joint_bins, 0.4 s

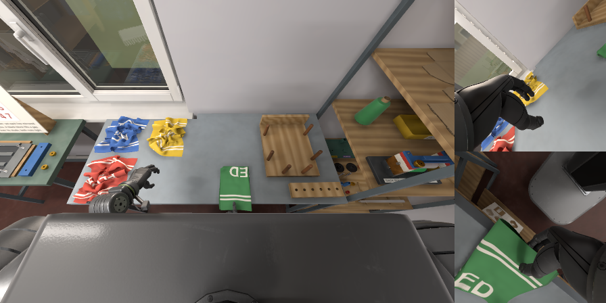R joints -14 16 -69 88 -50 -62 -90, 226 -32 1, 97 0 -26, -26 0 -97, 19, tips 13 21 105, 20 53 105, 5 53 105, -8 34 55, -18 33 50. L joints -43 15 19 130 36 -43 -17, 309 300 162, 20 -3 -98, -97 13 -21, 41, tips 12 -13 105, 20 -66 105, 5 -66 105, -8 -33 56, -18 -33 50. Torso joints 851. Base. Head 0 62. Camera 114 1 762, 47 0 -88, 0 -100 0

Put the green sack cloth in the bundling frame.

127 128 128 130 128 127 127 12 128 133 128 128 123 128 128 122 128 128 128 128 128 128 128 128 128 128 128 128 128 128 127 128 128 128 128 128 128 128 128 128 128 128 128 128 128 128 128 128 128 128 128 128
